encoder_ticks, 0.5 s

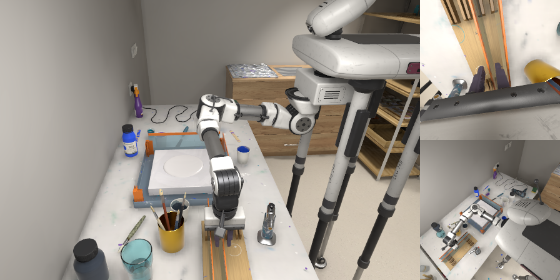R joints -1 101 -98 98 -80 81 9, 583 398 131, 0 0 -100, 100 -3 0, 24. Torso joints 657. Base. Camera 675 951 797, -8 -87 -50, -100 8 1
2037,3200,938,3160,1140,2974,2153,24,657,0,0,2048

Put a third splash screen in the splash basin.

2037,3182,921,3161,1124,2955,2152,0,657,0,0,2048
